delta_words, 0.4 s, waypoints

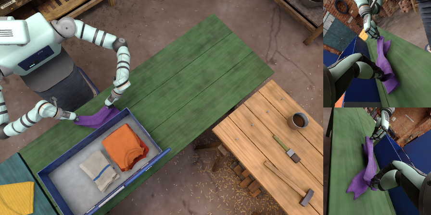R -468 1395 381, 7 100 -2, 98 -7 -18, 0, tips 12 32 105, 17 41 105, 3 39 106. L -269 1384 462, -3 100 -3, 71 5 70, 0, tips 11 -39 104, 18 -40 105, 4 -38 105. Base. Camera 1470, 2 95 31, 100 -2 0

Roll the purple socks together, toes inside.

R right 4 up 2 near 6 cw 1t504523489i499485493m501493496 L right 13 down 1 near 17 cw 2t504478489i498514493m501508495 B500500500
